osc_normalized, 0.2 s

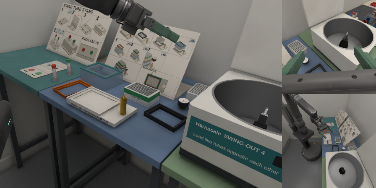R 615 -31 1144, 89 -13 -44, -8 -99 12, 110. Base. Camera 368 -595 1281, 29 84 -47, 96 -28 9

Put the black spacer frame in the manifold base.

[0.046, 0.060, 0.004, 0.089, 0.061, -0.211, -1.00, 0.000, 0.000, 0.000]
